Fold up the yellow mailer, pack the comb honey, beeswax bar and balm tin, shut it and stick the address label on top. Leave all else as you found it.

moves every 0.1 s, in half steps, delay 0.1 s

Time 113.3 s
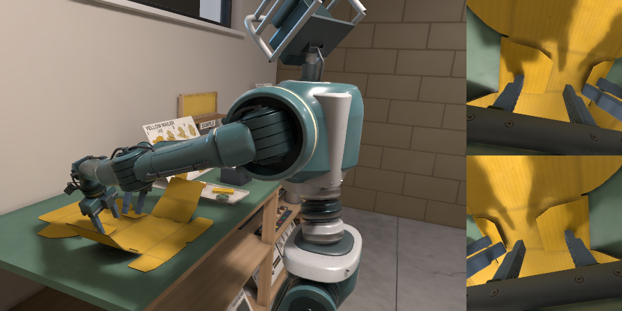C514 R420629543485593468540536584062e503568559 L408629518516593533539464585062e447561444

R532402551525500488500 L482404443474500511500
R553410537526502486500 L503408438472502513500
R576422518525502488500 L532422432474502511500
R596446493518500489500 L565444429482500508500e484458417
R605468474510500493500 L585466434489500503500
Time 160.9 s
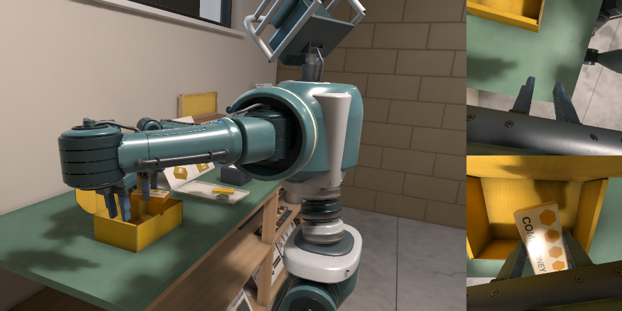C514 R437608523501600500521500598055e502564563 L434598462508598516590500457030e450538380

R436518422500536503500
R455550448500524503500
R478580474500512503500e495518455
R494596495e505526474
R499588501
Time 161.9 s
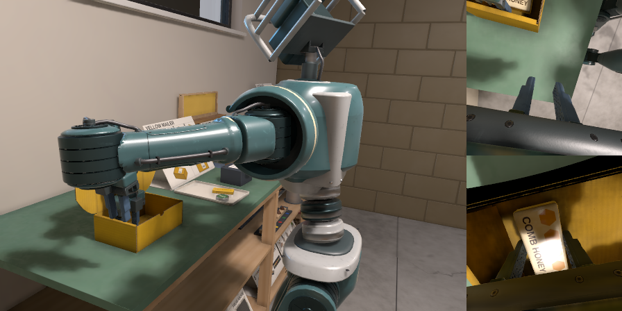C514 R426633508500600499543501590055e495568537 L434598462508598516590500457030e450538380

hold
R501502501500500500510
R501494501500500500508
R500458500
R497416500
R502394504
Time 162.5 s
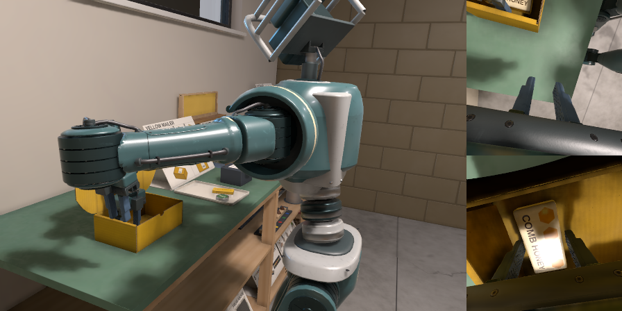C514 R426628508500600499543501590063e494566540 L434599462508598516590499457030e450538380

R510396512
R528420537501498499500
R549450564501494499500e529496587
R564478584500492497500
R572494590499492499500 L500498500499500501500
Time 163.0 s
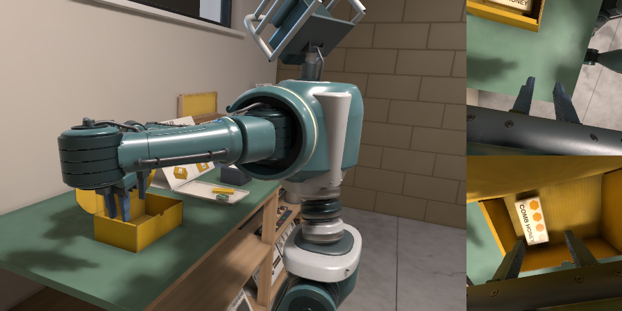C514 R431608516500600500541500591063e496563552 L434599462508598516590500457030e450538380

R570502592499492499500
R569504593500492497500
R562504598500492497500
R560504601500492497500 L500502500
R557502601499492499500
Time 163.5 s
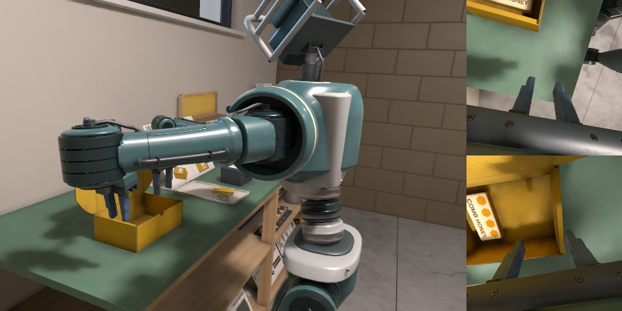C514 R450607543500600500533500594063e517566579 L434598462508598516590500457030e450538380

R554502601499492499500e575486560
R555506600501492499500
R558510599501492499500
R561514596499492499500
R561514596499494499500
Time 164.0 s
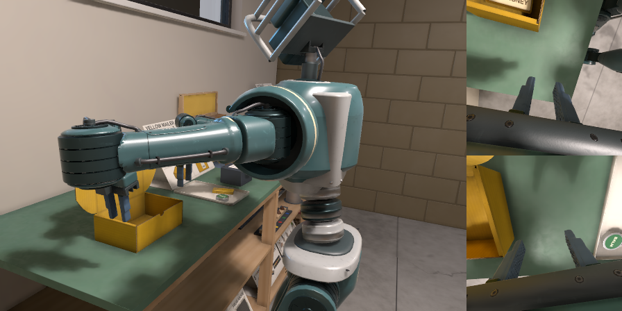C514 R463608566500600500527500596063e533564590 L434599462508598516590500457030e450538380

R562516595501494499500
R562518595501492499500
R562520595500492500500
R562522595500492500500
R562524595500492500500
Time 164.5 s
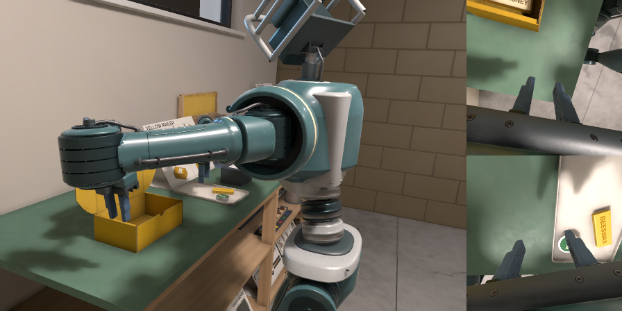C514 R479612591500600499520501598063e554560598 L434599462508598516590500457030e450538380

R561524594500492500500
R561524594500492500500
R558522588501494499500
R536514558
R514506521500498500500
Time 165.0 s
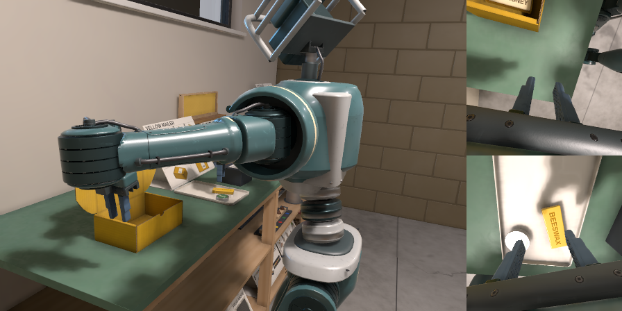C514 R496619617500600500514500599063e569555600 L434598462508598516590500457030e450538380

hold
hold
hold
hold
R499522499500500500491
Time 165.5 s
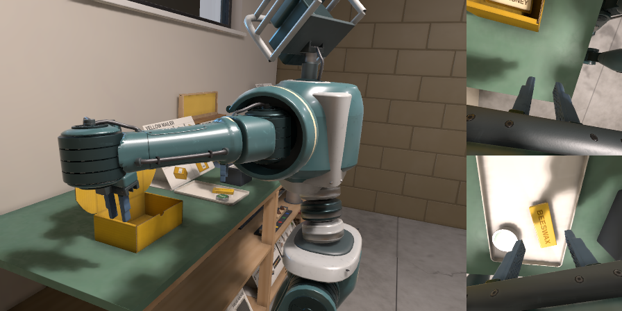C514 R497619618500600500513500599063e569555600 L434598462508598516590500457030e450538380

R499544499
R501552499e491512498
R501546499e493508499
R499540499
R499534499
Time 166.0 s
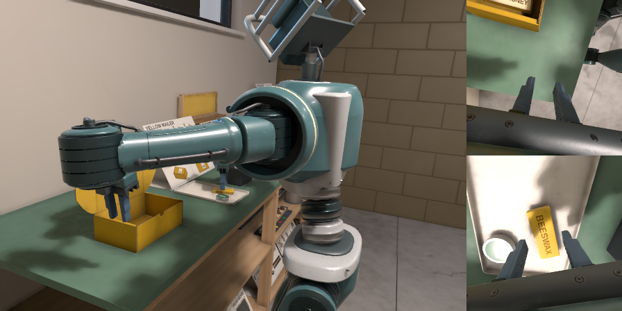C514 R496629618500600499513501599054e567557599 L434599462508598516590500457030e450538380

R501522501
hold
hold
hold
R500500500500500500460
R500500500500500500460
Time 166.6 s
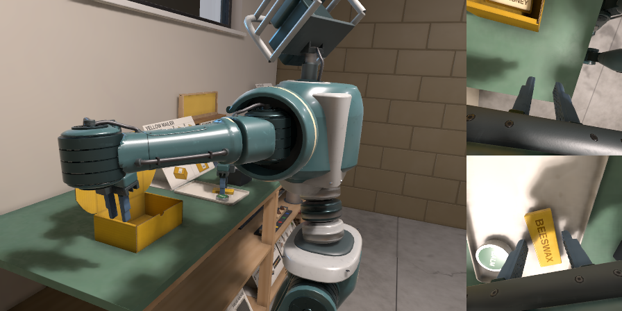C514 R497633618500600500513500599054e567559598 L434598462508598516590500457030e450538380

R500500500500500500460
R500500500500500500460
R500500500500500500464
hold
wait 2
R499462499
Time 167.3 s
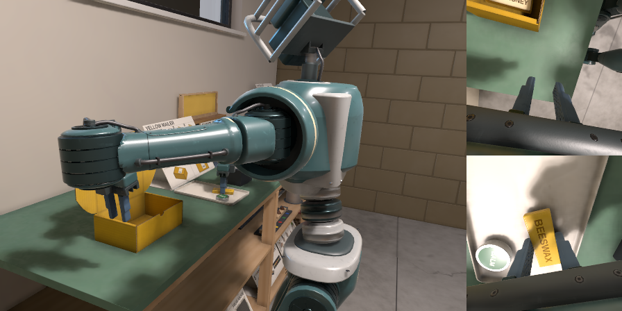C514 R497633618500600500513500599035e567559598 L434598462508598516590500457030e450538380

R494428495
R479418473500504500500
R462436444500506500500
R446456423500508500500 L500500500
R440470412500508500500
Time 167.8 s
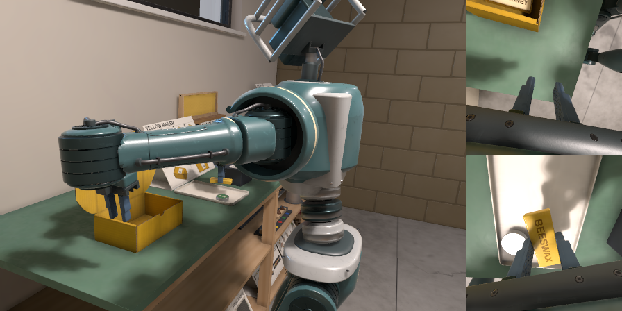C514 R493619612500600500515500599035e566556600 L434598462508598516590500457030e450538380

R438476408500508500500
R438476408500508500500
R437478406500508500500
R435476408500508500500e427512482
R437478406500508500500e423508478
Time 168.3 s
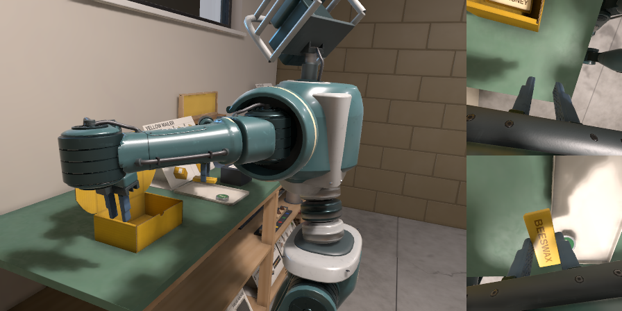C514 R475612586500600500523500597035e547562596 L434598462508598516590500457030e450538380

R438478408499510501500
R441486405499510501500
R442490403500508500500
R445496400500508500500
R445498400501510501500
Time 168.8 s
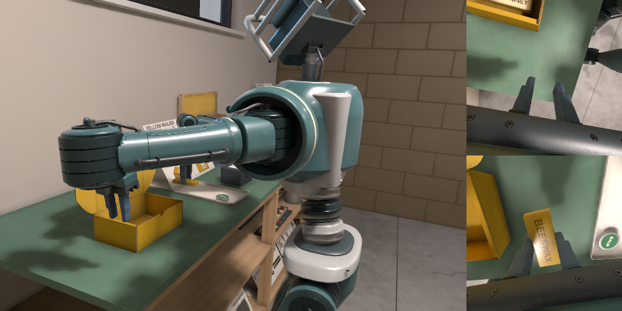C514 R461608564500600500530500595035e531564589 L434598462508598516590500457030e450538380

R443500402500510503500
R441500405499508501500
R434500409499508501500
R428500413501508501500e426488424
R430510417501508501500e431484421
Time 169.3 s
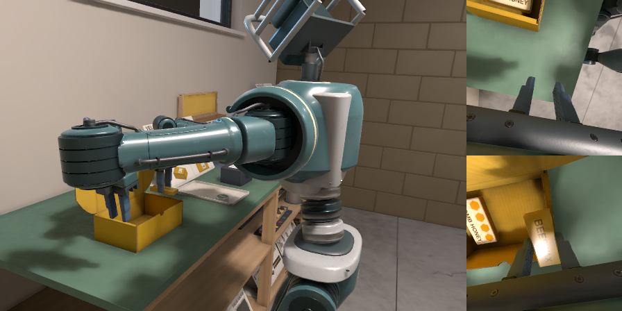C514 R446608539500600499538500593035e511566573 L434598462508598516590500457030e450538380

R437524426500508503500
R458554451
R481580477
R496592496
R499588501500500500500
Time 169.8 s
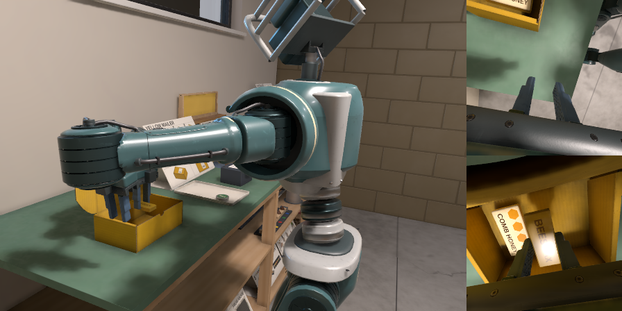C514 R433618523500600500543500590035e500567556 L434598462508598516590500457030e450538380

R500570503
R500548500
R500524500
R500508500
hold
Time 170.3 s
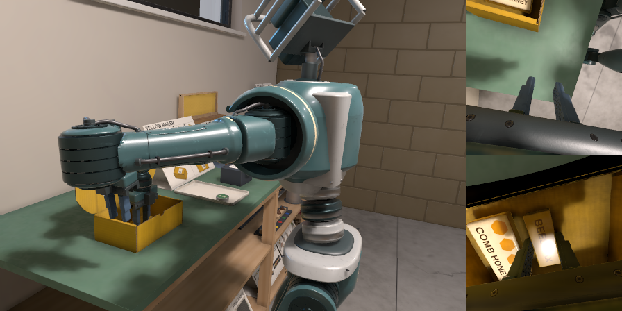C514 R433634523500600500543500590035e501573552 L434598462508598516590500457030e450538380

R501500501
hold
hold
R500500500500500500510
R500492500
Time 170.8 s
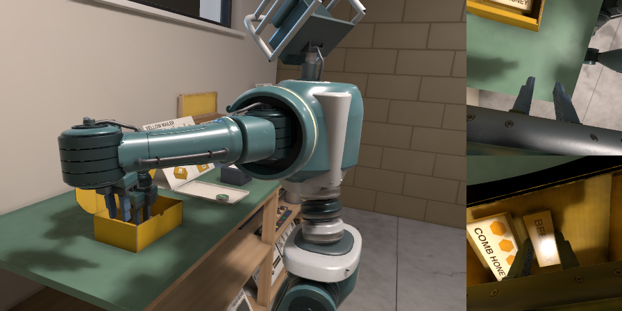C514 R433634523500600500543500590035e502573552 L434598462508598516590500457030e450538380

R500456500
R500416500e492468523
R503394503500498500500e490458529
R509396508500494500500
R525420529499482499500
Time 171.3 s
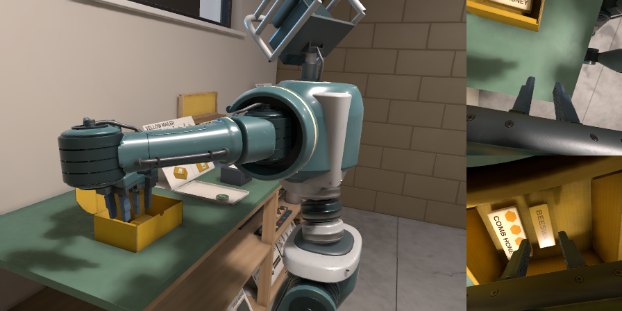C514 R433617524500600500542500591045e500567556 L434599462508598516590500457030e450538380

R545450549500470497500
R555478561500464497500
R558494561500462497500
R558502561500460497500
R557502563500460500500
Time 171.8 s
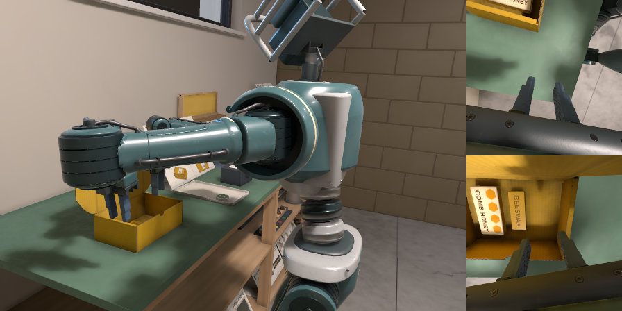C514 R447607538500600500511500599045e511565574 L434598462508598516590500457030e450538380

R555502564499462499500
R554500563500462497500
R552500564500460497500
R552502564500460500500e563484547
R554502566500462500500e566482544
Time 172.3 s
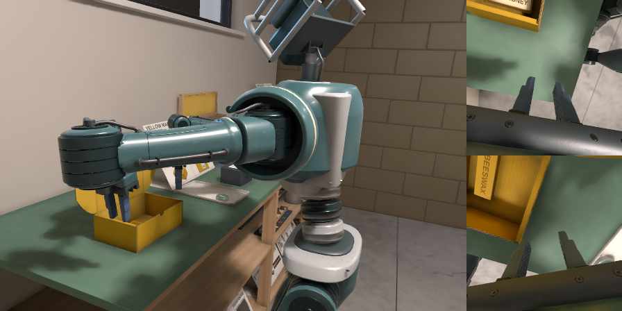C514 R459607553500600500479500598045e524564585 L434598462508598516590500457030e450538380

R554502563500462497500e563482538
R554504563500462497500
R554506563499460499500
R555506564500460500500
R555510564500462500500
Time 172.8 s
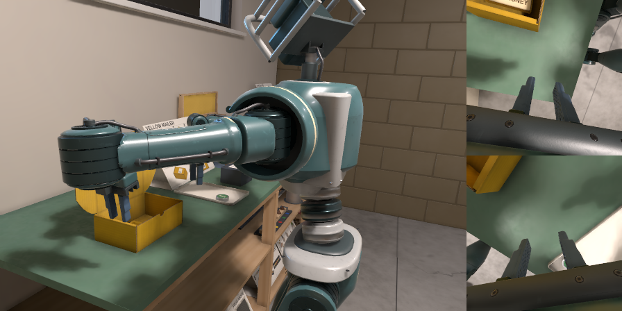C514 R475608572500600500444500583045e545559596 L434598462508598516590500457030e450538380

R555516564500462500500
R555522564499460499500
R556528563500460497500
R556534563501462499500
R556536563500462500500
